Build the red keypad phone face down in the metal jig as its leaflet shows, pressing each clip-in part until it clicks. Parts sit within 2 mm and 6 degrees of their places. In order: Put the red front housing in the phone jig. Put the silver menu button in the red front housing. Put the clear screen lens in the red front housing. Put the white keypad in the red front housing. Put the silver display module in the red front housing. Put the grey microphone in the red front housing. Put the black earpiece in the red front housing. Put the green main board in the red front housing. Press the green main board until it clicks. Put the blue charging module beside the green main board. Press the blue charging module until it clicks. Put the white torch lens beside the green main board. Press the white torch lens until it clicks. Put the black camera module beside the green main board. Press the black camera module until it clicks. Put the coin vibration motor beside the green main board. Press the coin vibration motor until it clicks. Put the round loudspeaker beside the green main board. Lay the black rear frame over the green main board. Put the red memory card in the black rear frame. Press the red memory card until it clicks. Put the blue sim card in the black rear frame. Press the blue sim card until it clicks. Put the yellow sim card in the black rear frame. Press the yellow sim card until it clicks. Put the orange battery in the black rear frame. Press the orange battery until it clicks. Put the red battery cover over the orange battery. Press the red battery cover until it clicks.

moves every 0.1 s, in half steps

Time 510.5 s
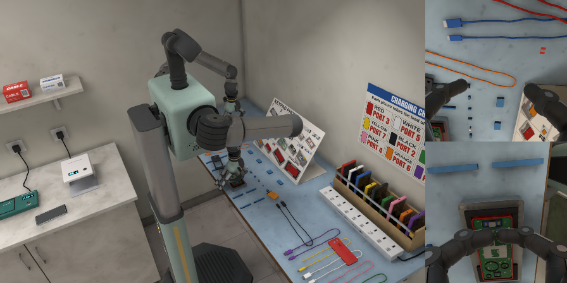C536 R502795562500600501410500457002t500489628i523602630m500508630r477600631e558694526 L505770657500600500590500543064t500541640i523399630m500460641r477397629e444662681

Rr500502498
Rr500502498
R497504496
R496514498
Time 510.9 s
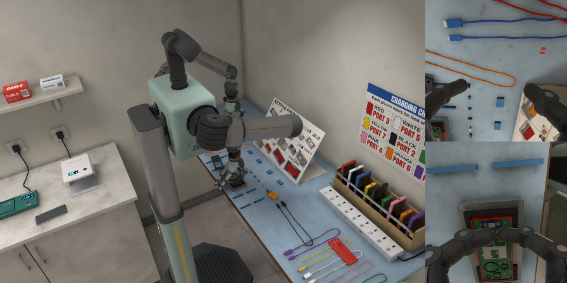C536 R501796562500600500410500457003t500489629i523603629m500509631r477602629e558694526 L505770657500600500590500543064t500541640i523399630m500460641r477397629e444662681

R498518499
R499514497
R499510497
R499508497
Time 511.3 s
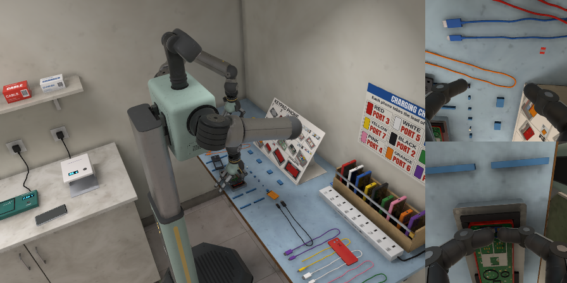C536 R501799562500600500410500457003t500489629i523603629m500509631r477603629e557697526 L505770657500600500590500543064t500541640i523399630m500460641r477397629e444662681

R499506497500502500500
R497504496
hold
hold
R497504496
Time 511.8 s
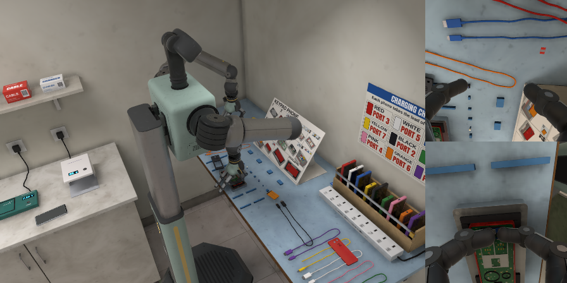C536 R501800562500600500409501457002t500489628i523603629m500509631r477603629e557697526 L505770657500600500590500543064t500541640i523399630m500460641r477397629e444662681

R497506496t500499502
hold
Rt500498503
hold
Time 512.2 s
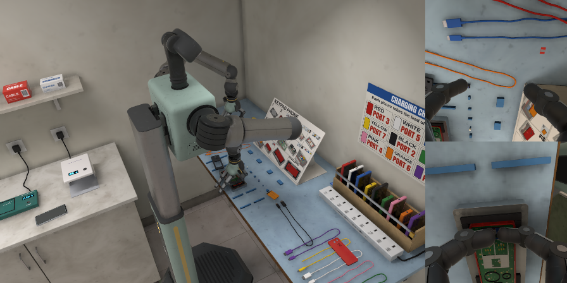C536 R502800563501600501409501457002t500490627i523603629m500509631r477603629e557697526 L505770657500600500590500543064t500541640i523399630m500460641r477397629e444662681

hold
R497494496t500498504
R497484496
R499478497
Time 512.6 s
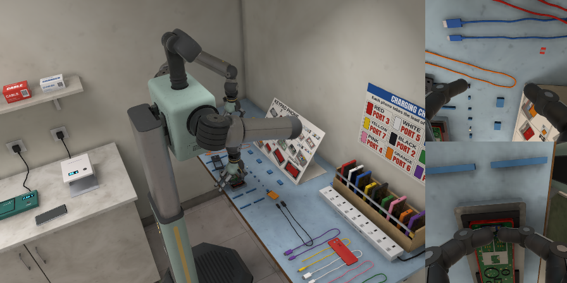C536 R501798562500600500409500458004t500488631i523603629m500509631r477603629e558696526 L505770657500600500590500543064t500541640i523399630m500460641r477397629e444662681

R499476497t500500499
R499484497t500501498
R499494497
hold
hold
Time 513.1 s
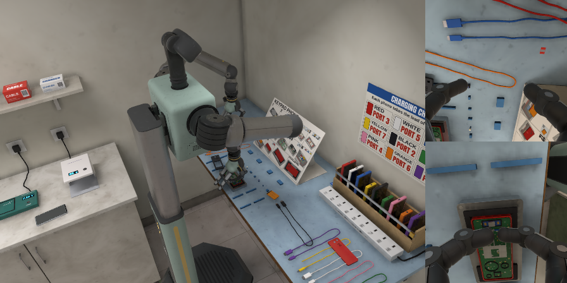C536 R501795562500600500409500458003t500489629i523603629m500509631r477603629e558695526 L505770657500600500590500543064t500541640i523399630m500460641r477397629e444662681

R508498515500476500500t500498500m500503500
R517496536500452500500
R522496548500438500500e494470528
R525498550500434500500e493466530
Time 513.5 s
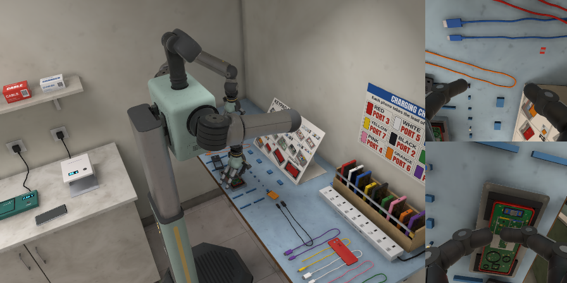C536 R505795571500600500431500428007t500487629i523603629m500512631r477603629e557691530 L505770657500600500590500543064t500541640i523399630m500460641r477397629e444662681

R526498553502432501500
R526498553502430501500
R525500550500428500500
R525500550500428500500
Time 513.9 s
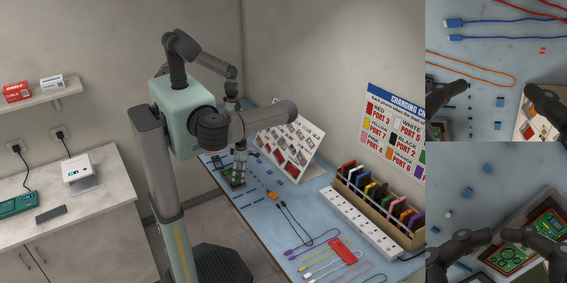C536 R511795582500600499477499403007t500487629i523603629m500512631r477603629e555684537 L505770657500600500590500543064t500541640i523399630m500460641r477397629e444662681

R526502553502430501500
R527504551502432501500
R524510545502440501500e484498521
R517514536503452499500e489520508
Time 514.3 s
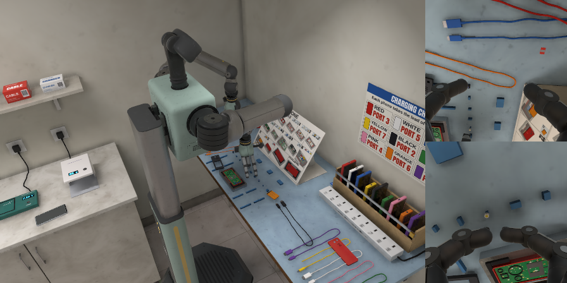C536 R517797594500600500525500403008t500487629i523603629m500512631r477603629e551681543 L504770657500600500590500543064t500541640i523399630m500460641r477397629e444662681

R508512518503472499500e491526504
hold
hold
R500498496500500500500
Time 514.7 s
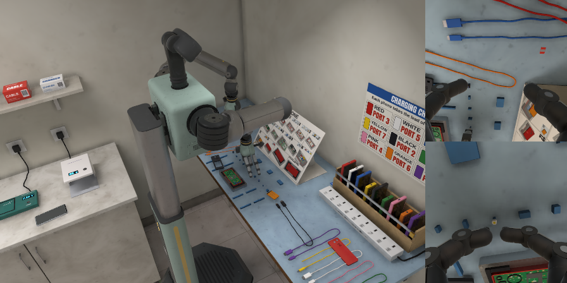C536 R518798595500600500533500405008t500487629i523603629m500512631r477603629e550684543 L505770657500600500590500543064t500541640i523399630m500460641r477397629e444662681

hold
hold
R500512500
R499524502
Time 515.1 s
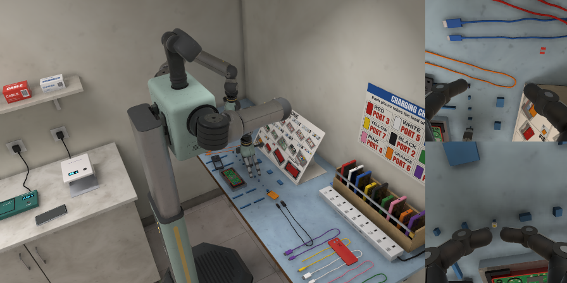C536 R518800595500600500533500406008t500487629i523603629m500512631r477603629e550685543 L505770657500600500590500543064t500541640i523399630m500460641r477397629e444662681

R497522501
R498516499e497522496
R500508496e500516496
Re499510497
